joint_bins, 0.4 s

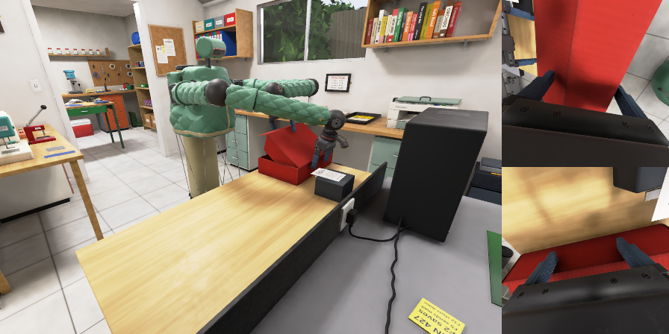R joints 96 17 -112 60 113 -85 38, 963 -90 62, -21 0 -98, 0 -100 0, 110. L joints 92 23 -88 109 71 -90 -4, 744 -73 171, 35 0 -94, -94 -1 -35, 110. Torso joints 572. Base. Camera 1409 -1026 468, -63 67 -39, 73 68 -2

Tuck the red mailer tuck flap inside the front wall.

128 128 128 128 128 128 128 255 128 128 129 128 130 127 128 255 128 128 128 128
